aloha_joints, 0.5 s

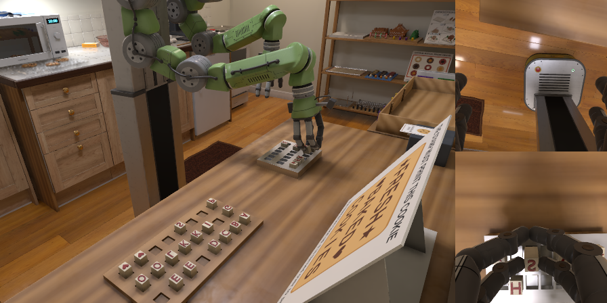R joints -13 -2 57 52 137 113 -106, 589 -104 61, 26 -4 -97, -16 -99 0, 0, tips 18 -8 146, 18 5 146, -18 14 146, -18 -14 146. L joints -4 -60 91 85 113 156 -153, 343 182 127, 0 0 -100, 0 -100 0, 126, tips 18 74 147, 18 -74 147, -18 -74 147, -18 74 147. Torso joints 763. Base. Camera 773 -978 486, -42 78 -46, 89 46 -2
[-0.062, -1.046, 1.587, 1.480, 1.973, 2.722, -2.678, 1.00, 0.018, 0.074, 0.147, 0.018, -0.074, 0.147, -0.018, -0.074, 0.147, -0.018, 0.074, 0.147, -0.229, -0.038, 0.995, 0.899, 2.399, 1.967, -1.843, 0.00, 0.018, -0.008, 0.146, 0.018, 0.005, 0.146, -0.018, 0.014, 0.146, -0.018, -0.014, 0.146, 0.763, 0.000, 0.000, 0.000]

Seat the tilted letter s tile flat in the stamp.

[-0.061, -1.049, 1.587, 1.483, 1.973, 2.722, -2.678, 1.00, 0.018, 0.074, 0.147, 0.018, -0.074, 0.147, -0.018, -0.074, 0.147, -0.018, 0.074, 0.147, -0.179, 0.275, 0.883, 0.572, 2.393, 2.157, -1.976, 0.00, 0.018, -0.006, 0.145, 0.018, 0.002, 0.144, -0.018, 0.010, 0.145, -0.018, -0.009, 0.145, 0.762, 0.000, 0.000, 0.000]
